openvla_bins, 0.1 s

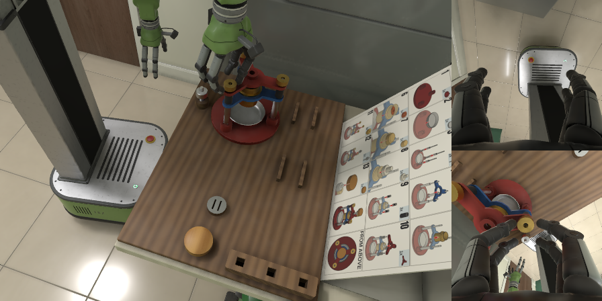R -2 -153 717, -6 58 81, -77 49 -41, 32, tips 19 -24 147, 18 24 147, -18 24 146, -18 -23 147. L -257 -328 1238, -6 58 81, -12 80 -58, 126, tips 18 74 147, 18 -74 147, -18 -74 147, -18 74 147. Base. Camera 1526, 6 -58 -81

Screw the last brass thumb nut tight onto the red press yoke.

127 130 127 131 101 91 66 128 128 128 128 128 128 128 128 128 128 128 128 128 128 128 128 128 128 255 128 128 128 128 128 128 128 128 128 128 128 128 128 128 128
